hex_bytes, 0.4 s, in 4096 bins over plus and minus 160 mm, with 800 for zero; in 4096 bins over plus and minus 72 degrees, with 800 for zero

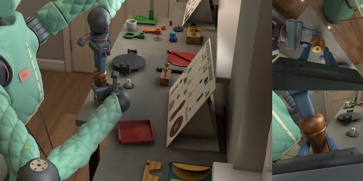R -130 936 1634, -40 20 89, 91 0 41, 48. L -131 849 1634, 0 100 0, -45 0 89, 42. Camera 1020, 1 50 86, 100 -2 0

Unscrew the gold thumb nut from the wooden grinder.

800800800800800800A877FE7F08067FC80074CEC9
